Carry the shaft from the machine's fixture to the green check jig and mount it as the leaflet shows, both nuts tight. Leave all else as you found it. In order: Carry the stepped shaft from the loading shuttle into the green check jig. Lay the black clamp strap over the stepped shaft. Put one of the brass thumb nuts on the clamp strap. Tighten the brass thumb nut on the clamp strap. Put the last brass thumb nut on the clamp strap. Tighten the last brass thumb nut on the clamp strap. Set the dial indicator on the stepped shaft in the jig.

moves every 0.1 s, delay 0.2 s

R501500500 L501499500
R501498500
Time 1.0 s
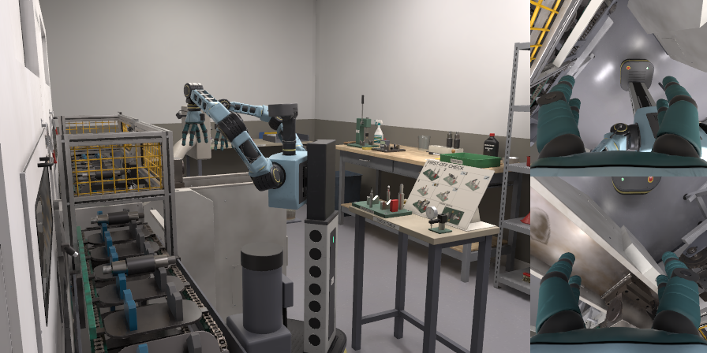C510 R446571855500600500463500407112t519434631i519566631m481566631r481434631e519536868 L423553754500600500537500593112t519566631i519434631m481434631r481566631e469534703

R501495500e499496500 L502496500e499496501
R502491500e499492500 L502491500e499491501
R502486499e499486500 L502485500e499486500
R502481500e499481500 L502480500e499481501
R501475500e498477499 L501475500e499476501
R501471500e498473499 L501471500e500473502
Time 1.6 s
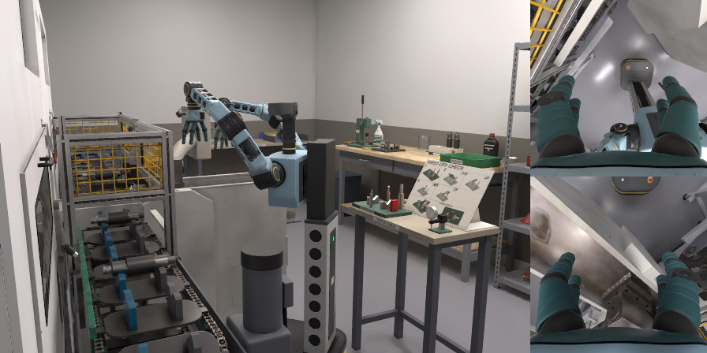C510 R446568855500600500463500407112t519434631i519566631m481566631r481434631e519532868 L423550754500600500537500593112t519566631i519434631m481434631r481566631e469531704

R501466500e498472498 L501466500e500470504
R502466500e498471498 L501466500e500470504
R502467500e498471498 L502467500e499470503
R502470500e498471499 L502470499e499471501
R501471500e498472500 L502471499e499471501
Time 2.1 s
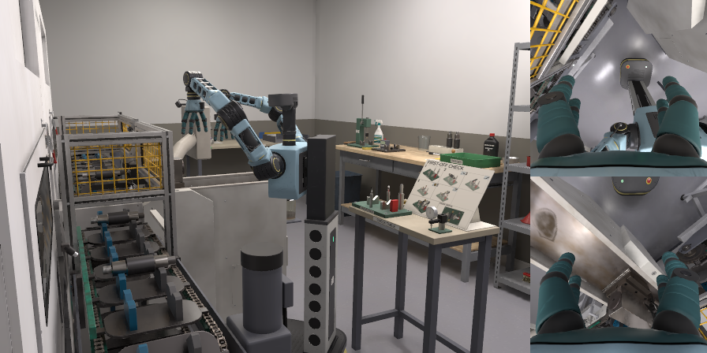C510 R446557855500600500463500407112t519434631i519566631m481566631r481434631e518523868 L423540754500600500537500593112t519566631i519434631m481434631r481566631e469522704

R501471499e498472500 L501471499e499471501
R501470499e498472500 L501470500e499471502
R501471500e499472500 L501471500e499471501
R502471500e499471500 L502471500e499471501
R502470500e499471499 L502470500e499471501
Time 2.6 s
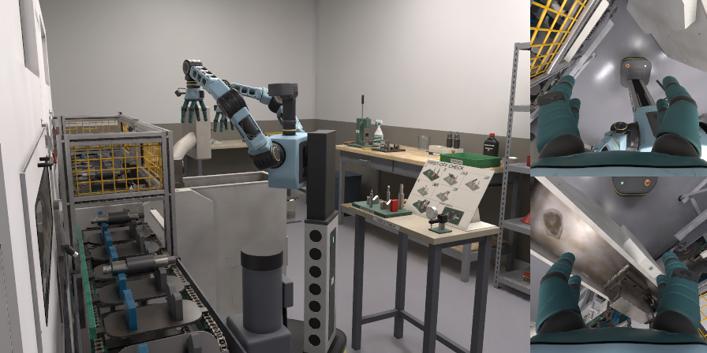C510 R446544854500600500463500407112t519434631i519566631m481566631r481434631e518510867 L423526754500600500537500593112t519566631i519434631m481434631r481566631e469508705

R502470500e499471499 L502470500e499471501
R501471500e499472500 L501471500e499472501
R501471500e498472500 L501471500e499472501
R501472500e499472500 L501472500e499472501
R502471500e499472500 L502471500e499471501
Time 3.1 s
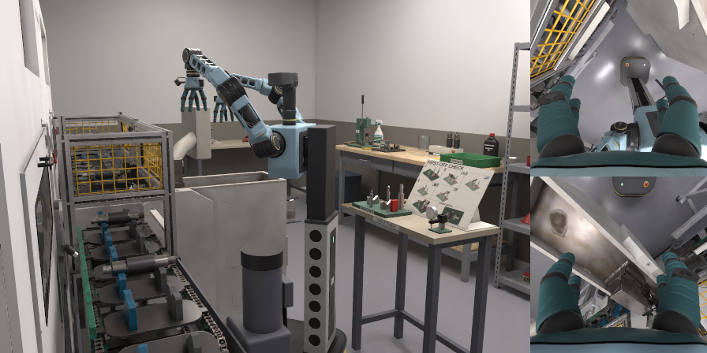C510 R446534855500600500463500407112t519434631i519566631m481566631r481434631e518500867 L423516754500600500537500593112t519566631i519434631m481434631r481566631e469498705

R502472500e499472500 L502472500e499472501
R502471500e499472500 L502471500e499472501
R502470500e498472499 L502470500e499471502
R501470500e498472499 L501470500e499471502
R501471500e498472500 L501471500e499471501
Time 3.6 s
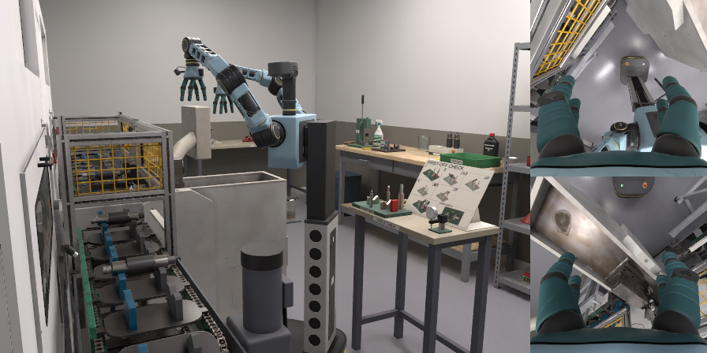C510 R446521855500600500463500407112t519434631i519566631m481566631r481434631e518487867 L423504754500600500537500593112t519566631i519434631m481434631r481566631e469485704

R501471500e498472500 L501470500e499471501
R502471499e499472500 L502471499e499471500
R502471499e499472500 L502471499e499472500
R502471499e499472500 L502471500e499472501
R502471500e499472499 L502471500e499471502
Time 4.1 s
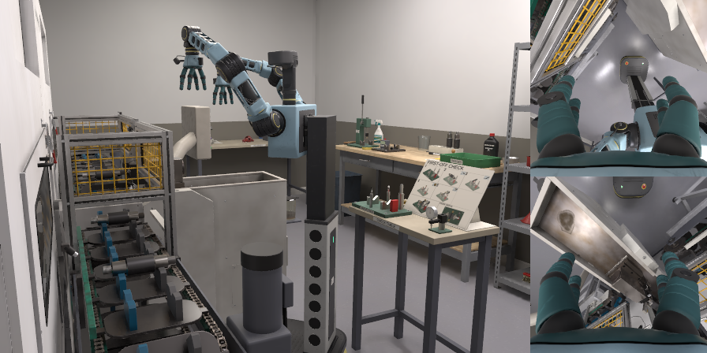C510 R445511855500600500463500407112t519434631i519566631m481566631r481434631e518478868 L423493754500600500537500593112t519566631i519434631m481434631r481566631e469476705

R502471500e498472499 L502471500e499472502
R501473500e499473500 L502473500e499472501
R501476500e499473501 L502476500e499473499
R501480500e500475502 L502480500e499475497
R502485500e500481502 L502485500e499482498
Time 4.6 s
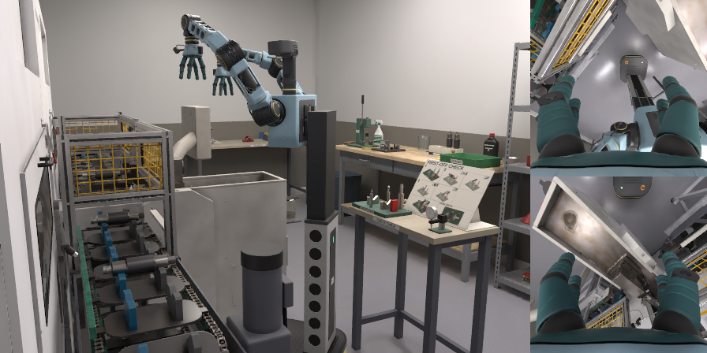C510 R446500854500600500463500407112t519434631i519566631m481566631r481434631e518466867 L423482754500600500537500593112t519566631i519434631m481434631r481566631e469464704

R502490500 L501490500
R502495500 L501495500
hold
hold
B501500501
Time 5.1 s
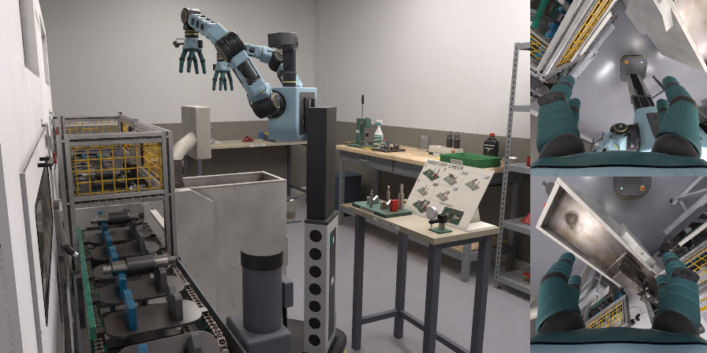C510 R446494855500600500463500407112t519434631i519566631m481566631r481434631e519459868 L423477754500600500537500593112t519566631i519434631m481434631r481566631e469458704

B506501508
B515503520
B525506534
B533509545
B540511555
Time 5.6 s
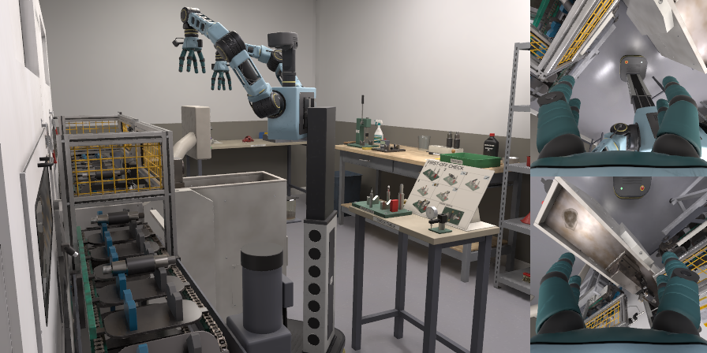C510 R440494852500600500467500406112t519434631i519566631m481566631r481434631e507459868 L422476751500600500533500594112t519566631i519434631m481434631r481566631e466458701

B546512563
B549513567
B550513568
B548513566
B545512562
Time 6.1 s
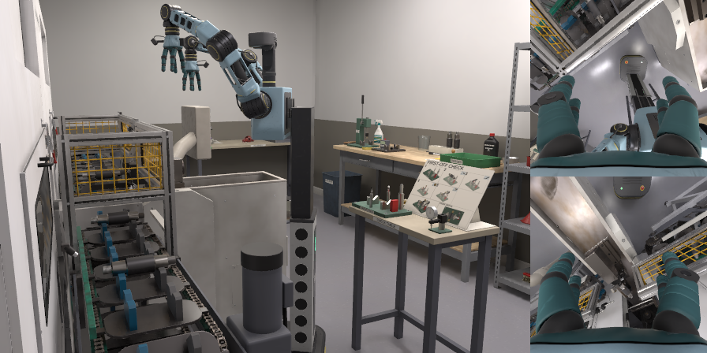C510 R404494833500600500485500401112t519434631i519566631m481566631r481434631e472459862 L405477730500600500515500599112t519566631i519434631m481434631r481566631e461458691

B539511554
B532508544
B523505531
B513503518
B506501508
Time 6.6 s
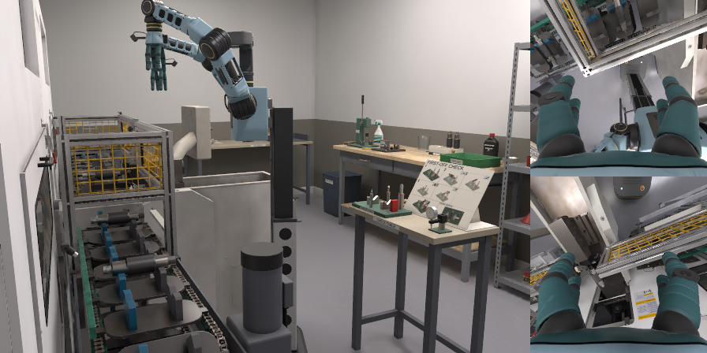C510 R370494801500600500508500400112t519434631i519566631m481566631r481434631e430459846 L395477701500600500492500600112t519566631i519434631m481434631r481566631e459457676

B508498507
B517496514
B527495523
B535494531
B542494537
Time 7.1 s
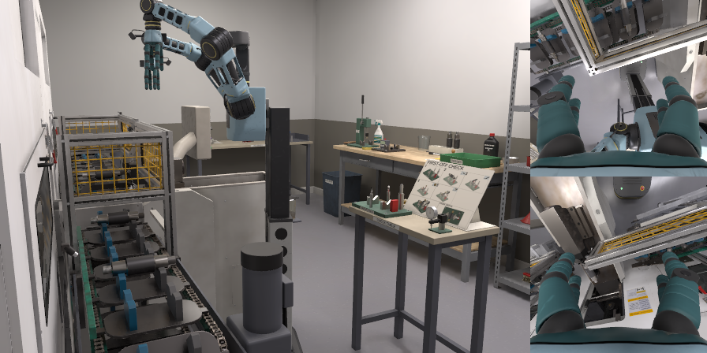C510 R366493797499600500512500401112t519434631i519566631m481566631r481434631e418459842 L395475698499600500488500599112t519566631i519434631m481434631r481566631e455457675

B548493542
B550492544
B550492544
B548493543
B545493540
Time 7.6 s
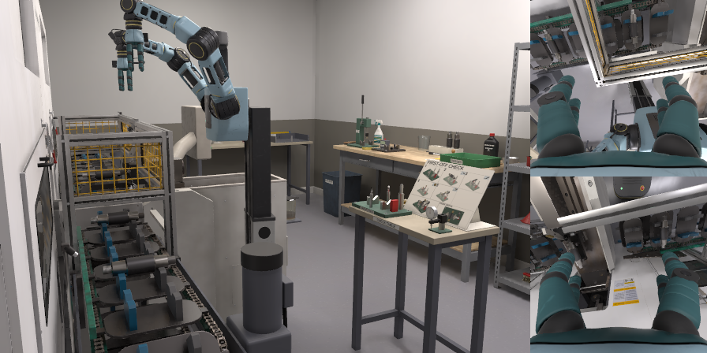C510 R338495780501600500525500403112t519434631i519566631m481566631r481434631e390459834 L380477686501600500475500597112t519566631i519434631m481434631r481566631e447458672

B539494534
B531495527
B522496520
B513497512
hold
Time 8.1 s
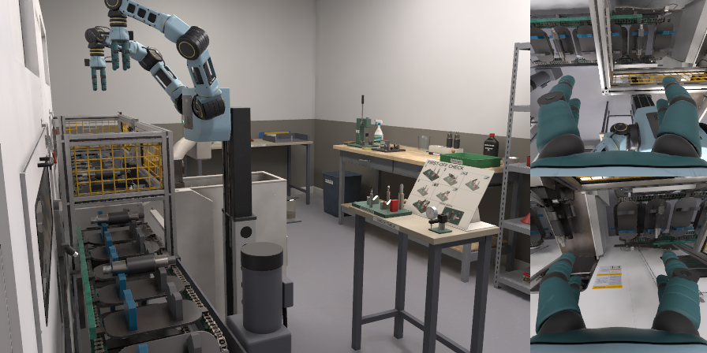C510 R315494759501600500538500408112t519434631i519566631m481566631r481434631e358459820 L370477672500600500461500592112t519566631i519434631m481434631r481566631e439457668

hold
hold
hold
hold
hold
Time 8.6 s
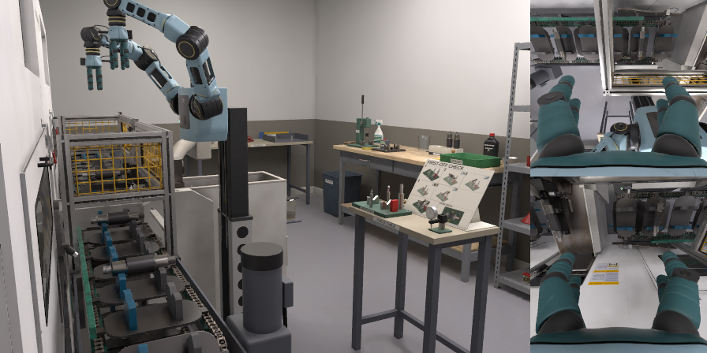C510 R316493758500600500540500408112t519434631i519566631m481566631r481434631e357459819 L371476671500600500460500592112t519566631i519434631m481434631r481566631e438457667

hold
hold
hold
hold
hold
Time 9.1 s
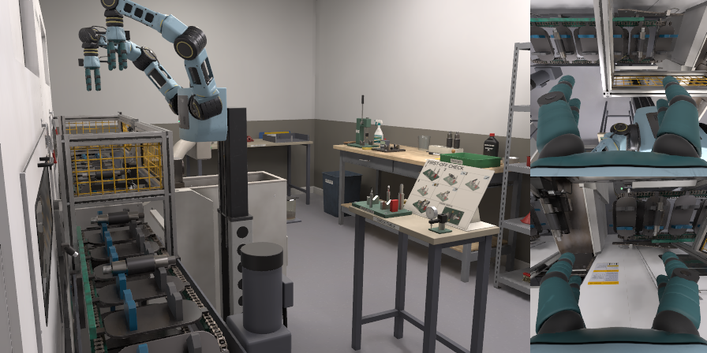C510 R314494757500600500540500408112t519434631i519566631m481566631r481434631e357459819 L370476671500600500460500592112t519566631i519434631m481434631r481566631e438457667

hold
hold
R494505521t500504500i500496500m500496500r500504500e495506518
R489510542t500512500i500488500m500488500r500512500e492512535
R484514560
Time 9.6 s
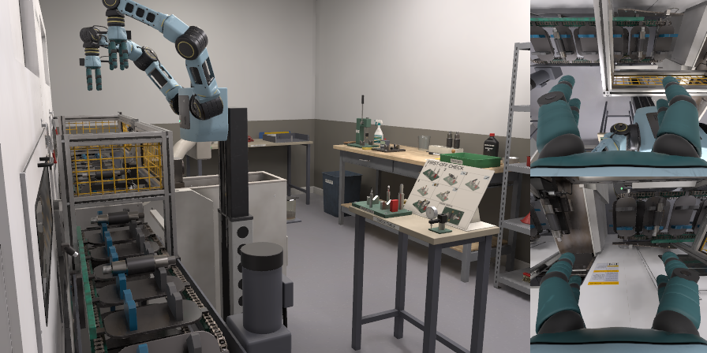C510 R314494758500600500540500408112t519434631i519566631m481566631r481434631e356459820 L370476671500600500460500592112t519566631i519434631m481434631r481566631e438457667

R481516567t500511500i500489500m500489500r500511500
R479517569t500510499i500490499m500490499r500510499e493525548
R479517567t500503501i500495501m500495501r500505501e494527545
R479517566t500514500i500478500m500478500r500522500e497527542
R479517565t500503500i500497500m500497500r500503500
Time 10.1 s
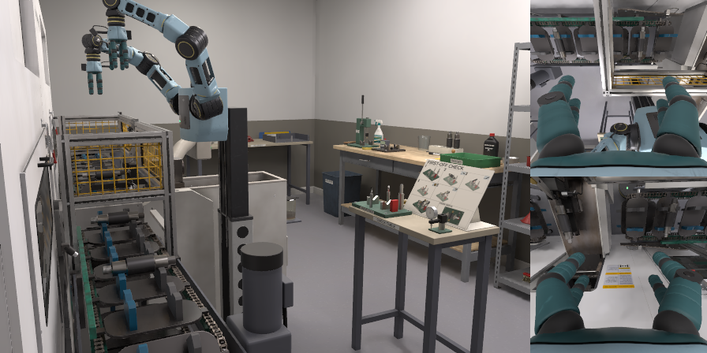C510 R307500781500600499540499408083t519451631i519550631m481550631r481450631e354467840 L370476671500600500460500592112t519566631i519434631m481434631r481566631e438458667

R480517565t500515499i500479499m500479499r500521499e499529535
R481517566t500497499i500506499m500506499r500494499
R481518567
R480518567
R480519566
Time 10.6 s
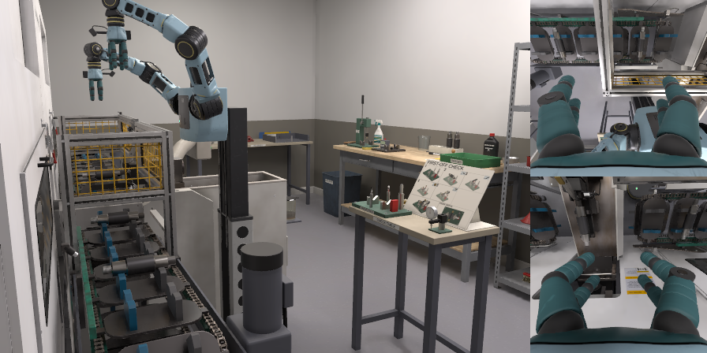C510 R299506804500600499540499408058t519462631i519535632m481535632r481465632e354477852 L370476671500600500460500592112t519566631i519434631m481434631r481566631e438457667

R480521564
R482528561
R484536556
R487546547
R490555537e504532516
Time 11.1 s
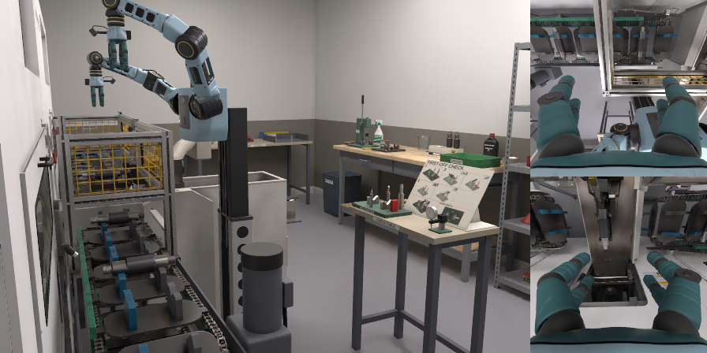C510 R290516832500600499540499408075t519455631i519545631m481545631r481454631e356489863 L370476671500600500460500592112t519566631i519434631m481434631r481566631e438457667

R494563525e503534515
R497567515e503534513
R499569507e504530511
R501569502e505526509
R502569500e504523507
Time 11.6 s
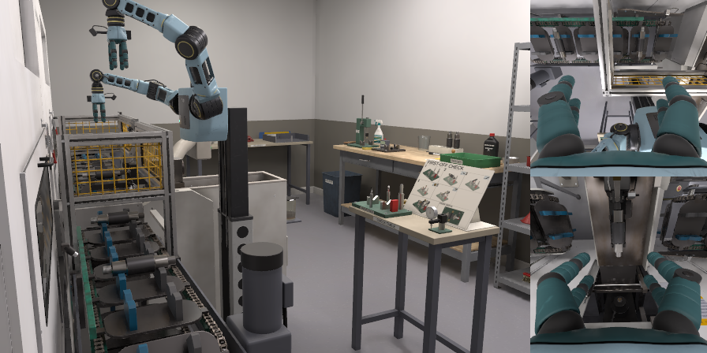C510 R286536844501600500540499408075t519455631i519546631m481546631r481454631e357499868 L370476671500600500460500592112t519566631i519434631m481434631r481566631e438457667

R503570500
R503570500
R502566500
R502548500
R502527499
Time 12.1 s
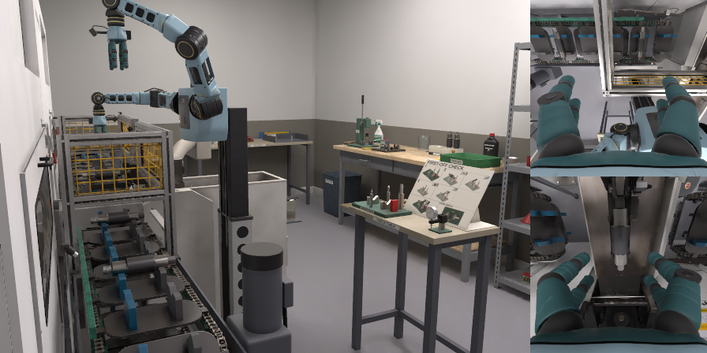C510 R286564844501600500540500408075t519455631i519546631m481546631r481454631e358508870 L370476671500600500460500592112t519566631i519434631m481434631r481566631e438457667

hold
hold
hold
hold
R502499500500499500500
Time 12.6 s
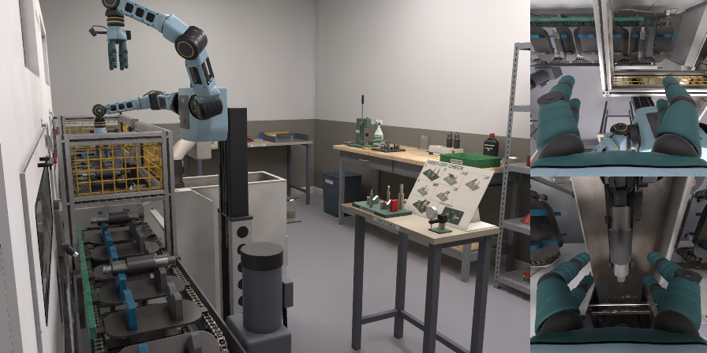C510 R286577844500600500540500408075t519455631i519546631m481546631r481454631e358510870 L370476671500600500460500592112t519566631i519434631m481434631r481566631e438457667

R501502500t500502500i500499500m500499500r500501500
R502520499t500501500
R503540497
R504557496i500499500m500499500r500501500
R504561496500499501500
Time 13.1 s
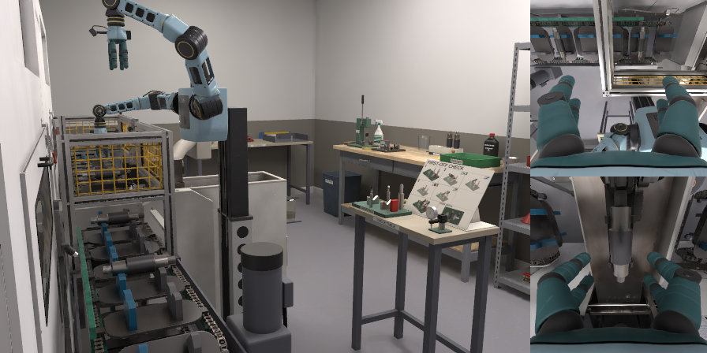C510 R286578845500600500540500409073t519456631i519545631m481545631r481455631e357510870 L370476671500600500460500592112t519566631i519434631m481434631r481566631e438457667

R504551498
R503537499
R503526499e495510495 Le498500500
R503520499e496511496
R502513500
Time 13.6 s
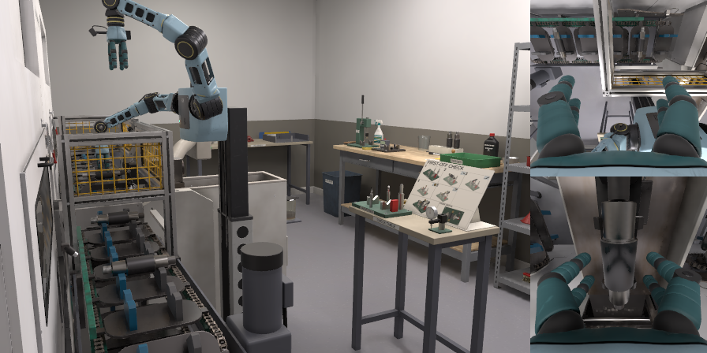C510 R287600843500600500541500409073t519456631i519545631m481545631r481455631e353513866 L370476671500600500460500592112t519566631i519434631m481434631r481566631e438457667

R502507500
hold
R501500499500500500500t500507500i500494500m500494500r500506500
Rt500513500i500488500m500488500r500512500
Rt500513500i500488500m500488500r500512500
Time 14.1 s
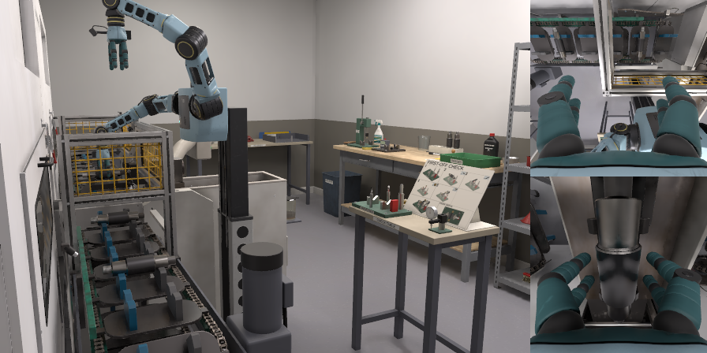C510 R287605843500600500541500409073t519456631i519545631m481545631r481455631e352515866 L370476671500600500460500592112t519566631i519434631m481434631r481566631e438458667

Rt500512500i500488500m500488500r500512500
Rt500512500i500488500m500488500r500512500
Rt500501500i500495500m500495500r500505500
Rt500511497i500482496m500483496r500516496
Rt500523492i500465487m500466487r500533487
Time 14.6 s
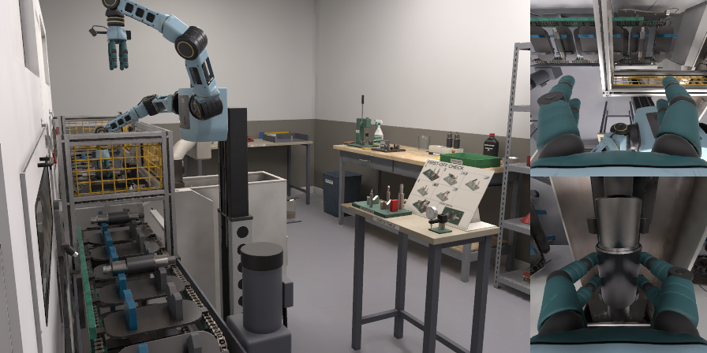C510 R287605844500600500541500409047t519469631i519532631m481532631r481469631e352516866 L370476671500600500460500592112t519566631i519434631m481434631r481566631e438458667

R502499499t500531488i500455478m500455478r500544478
Rt500530488
hold
Rr500542479
hold
hold
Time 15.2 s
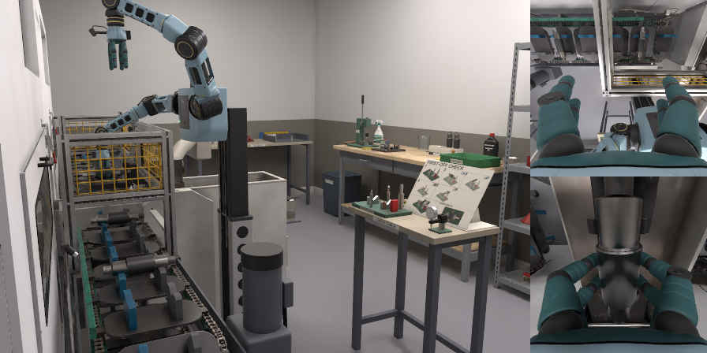C510 R287605844500600500541500409043t519471630i519530631m481530631r481471631e352516866 L370476671500600500460500592112t519566631i519434631m481434631r481566631e438458667

R502493498 L509517497500493500500
R502488498 L516534495500486500500
R500484496 L521548494500480500500
R497481495 L524553493500478501500
R493478493 L526554492501478501500
R492477492 L527554492501478500500
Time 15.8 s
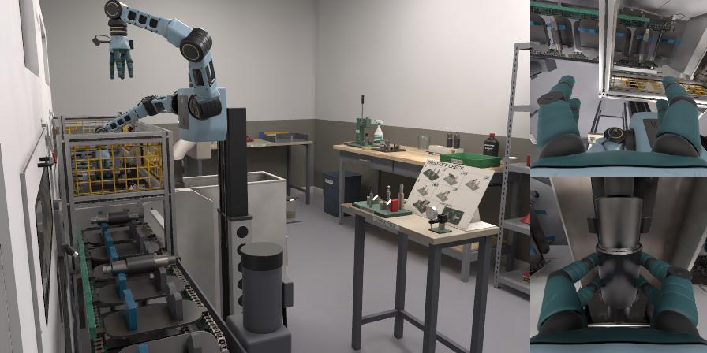C510 R286604843501600500541500409043t519471630i519530631m481530631r481471631e353515866 L373489671500600499444501583112t519566631i519434631m481434631r481566631e446461662

R492464493 L526554492501478500500
R493457494 L525555493500478500500
R495445496 L525555493500478500500
R499437497 L524552494500476500500
R501425497 L519537495501467500500e512515491
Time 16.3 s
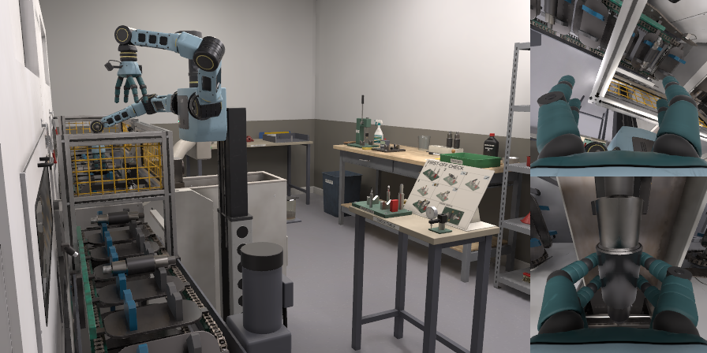C510 R282594841501600500541500409043t519471630i519530631m481530631r481471631e352513865 L382511668500600500422500562112t519566631i519434631m481434631r481566631e458470655

R503418498 L513521497501457500500e506503499
R503414498 L508508498500449500500e502492506
R503413498 L505502498500445500500
R503414498 L504500498499444500500
R505415496500499500500 L504500498500443500500
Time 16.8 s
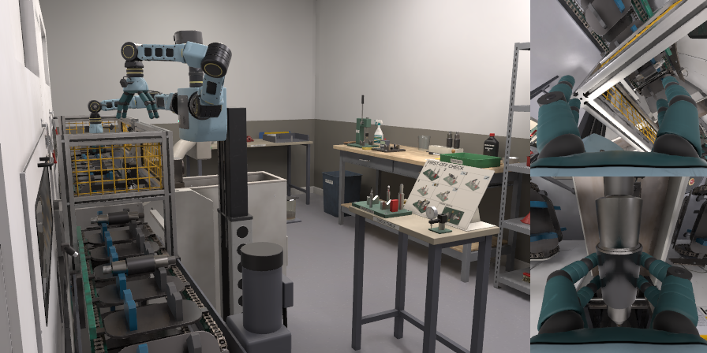C510 R282566841500600500541500409043t519471630i519530631m481530631r481471631e355509868 L386520667500600500400500510112t519566631i519434631m481434631r481566631e462473654

R511418490500496500500 L504500498500443501500
R518421483500492500500 L505500498500446501500
R528429472500486500500 L505499498500461501500
R537438463500482500500e500483496 L506499498500478500500
R544452456500477500500 L505500498500491500500
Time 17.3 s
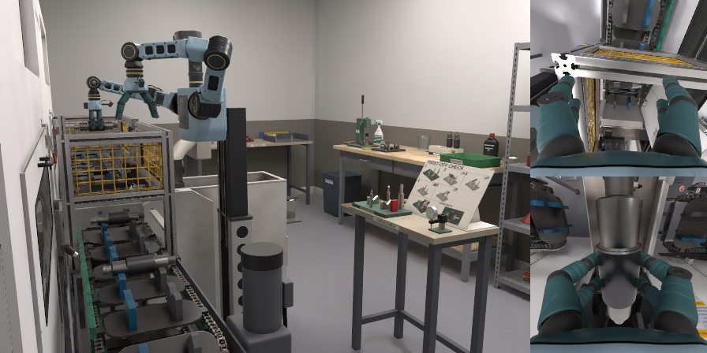C510 R284539839500600500546500411043t519471630i519530631m481530631r481471631e354504866 L385520667500600500417500444112t519566631i519434631m481434631r481566631e463467659

R548463451500475500500
R550473449500474500500
R551479449500473500500
R551481449500473500500
R551481450500473499500
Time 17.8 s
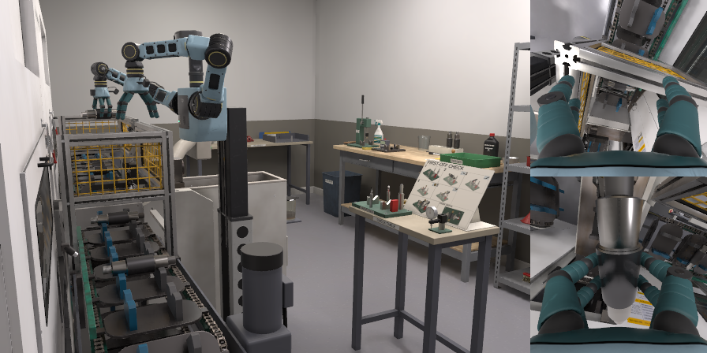C510 R302525819499600500573501432043t519471630i519530631m481530631r481471631e355500866 L386520667500600500425500434112t519566631i519434631m481434631r481566631e463465661

R551480449500473499500e493486490
R551480449499473499500e491483486
R551479449499473499500e490480483 L504499498
R551479449500473499500e488478479
R551479449500473499500e487476476
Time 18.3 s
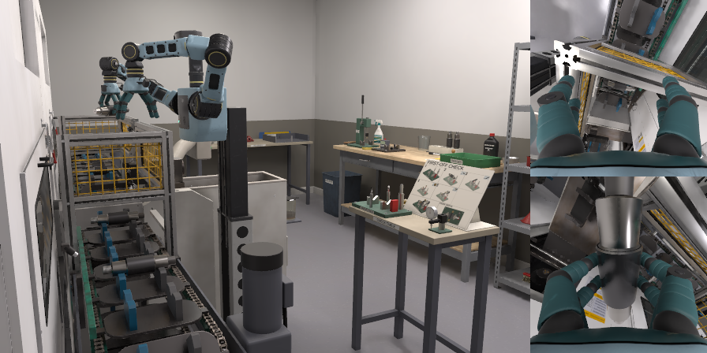C510 R320520800499600500593501463043t519471630i519530631m481530631r481471631e352495863 L386520667500600500425500434112t519566631i519434631m481434631r481566631e463465661

R549481452500471499500e487476473
R537484464500461499500e489483478
R522488480500450499500e492493487
R510491492499441499500e494500493
R504492499499437499500e495504497
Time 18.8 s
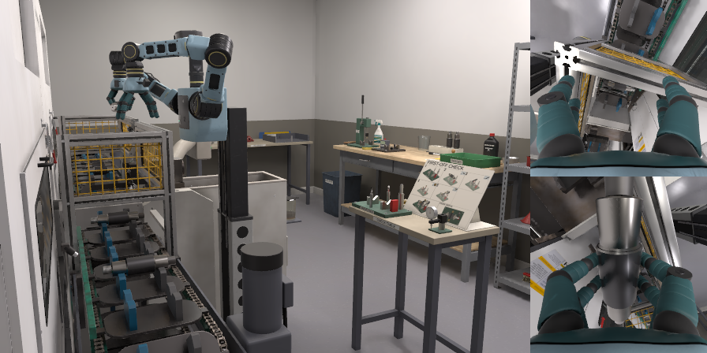C510 R336516783499600501600501509043t519471630i519530631m481530631r481471631e348488854 L386520666500600500425500434112t519566631i519434631m481434631r481566631e463465661

R503493501500436499500e495505498
R503492501500435500500e495505497
R504492499500435500500e495505497
R504492498500435500500e496504498
R504492498500436500500e496504498
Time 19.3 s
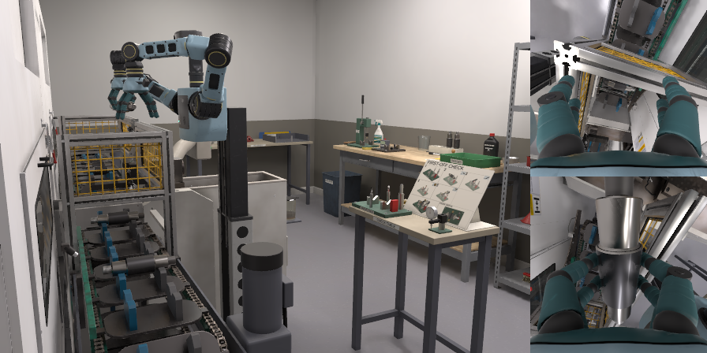C510 R336516783500600500557500583043t519471630i519530631m481530631r481471631e346491853 L386520667500600500425500434112t519566631i519434631m481434631r481566631e463465661

R503492499500436500500e496504497
R503492500500436500500e496504498
R502492500500435500500e497501497
R503493500500435500500e499499500
R503493500500438500500e499499499
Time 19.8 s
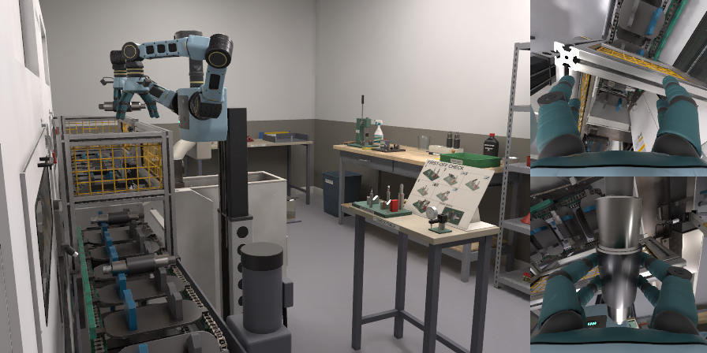C510 R336516783500600500471500596043t519471630i519530631m481530631r481471631e345493852 L386520667500600500425500434112t519566631i519434631m481434631r481566631e463465661

R504492499500455501500e499499499
Re500499499
hold
hold
hold
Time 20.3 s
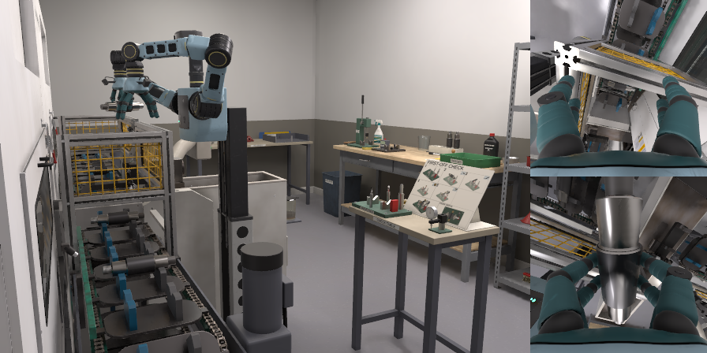C510 R336516783500600500424500565043t519471630i519530631m481530631r481471631e345493852 L386520667500600500425500434112t519566631i519434631m481434631r481566631e463465661

R503492500500500500500
hold
R503492500
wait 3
R505492500 L505500500
R506492499 L506499499
hold
hold
L504500500
